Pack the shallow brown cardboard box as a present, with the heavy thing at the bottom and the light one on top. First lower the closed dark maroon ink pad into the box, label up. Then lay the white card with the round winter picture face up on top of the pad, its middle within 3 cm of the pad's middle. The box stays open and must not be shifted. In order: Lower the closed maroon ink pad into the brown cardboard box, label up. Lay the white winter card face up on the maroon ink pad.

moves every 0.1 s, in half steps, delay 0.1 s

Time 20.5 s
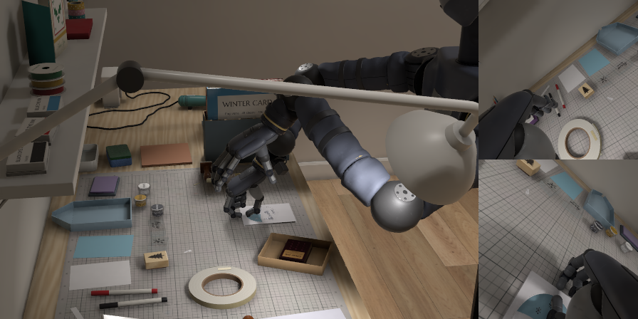C524 R503731669504600501401504486001t518534606i519557608m506543566r490540559l479540553e551665748 L504673603500600500599500512096t515512623i521394624m504394625r487393622l472396602e572661548

R501470498
R502448494
R507434488m500501498r500501499l500501499
R520446465500510500500
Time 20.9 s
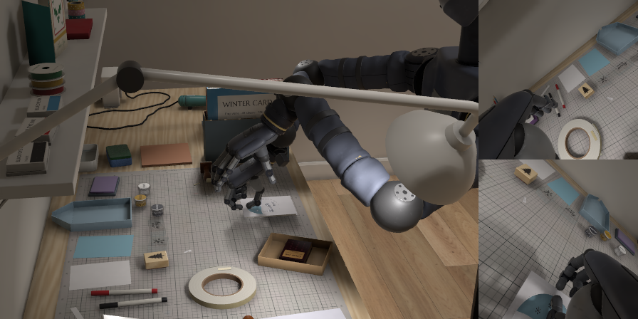C524 R504721667503600500401503486001t518534607i519557608m506544564r490541557l478541552e550661748 L504673603500600500599500512096t515512623i521394624m504394625r487393622l472396602e572661548

R535470439500520500500e470490439
R547486420500526500500m500501500r499501499l500500499
R550492412500528500500
R549494410500530500500
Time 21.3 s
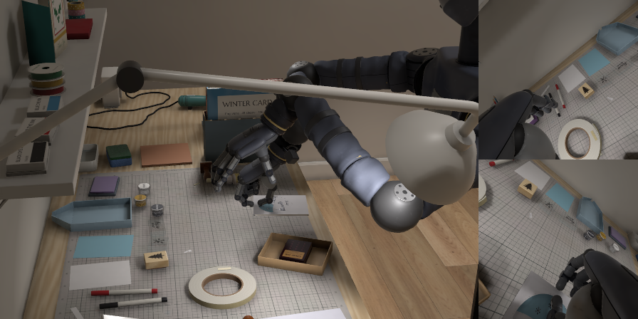C524 R512717654503600500400503501002t518534607i519557608m506545563r490542556l478542551e545661737 L503673603500600500599500512096t515512623i521394624m504394625r487393622l472396602e572661548

R544494410500532500500e481510385
R532494414500526500500e490506390
R519496419502518501500e498506402
R506500431501514498500e503504417
